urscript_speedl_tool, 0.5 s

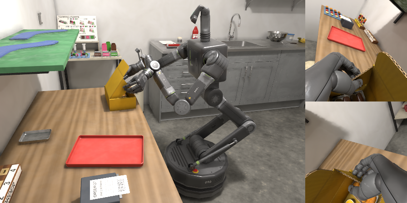R -207 461 1389, -56 37 -75, -70 27 66, 26, tips 15 27 125, 21 68 125, 4 68 125, -13 67 122, -28 66 109. L -145 457 1185, -89 44 -15, -20 -8 98, 0, tips 17 -38 124, 22 -52 126, 4 -52 125, -12 -51 121, -27 -50 109. Base. Camera 595, 1 42 91, 100 -2 0

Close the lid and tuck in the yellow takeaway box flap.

speedl(in_tool([-0.009, -0.017, -0.048, 0.00, 0.00, 0.00]), a=5) # right
rq_move(193) # right
set_thumb([0.000, 0.000, 0.000]) # right
set_index([0.000, 0.000, 0.000]) # right
set_middle([0.000, 0.000, 0.000]) # right
set_ring([0.000, 0.000, 0.000]) # right
set_little([0.000, 0.000, 0.000]) # right
speedl(in_tool([0.000, 0.000, 0.000, 0.00, 0.00, 0.00]), a=5) # left
rq_move(254) # left
set_thumb([0.000, 0.000, 0.000]) # left
set_index([0.000, 0.000, 0.000]) # left
set_middle([0.000, 0.000, 0.000]) # left
set_ring([0.000, 0.000, 0.000]) # left
set_little([0.000, 0.000, 0.000]) # left
set_base([0.000, 0.000, 0.000])
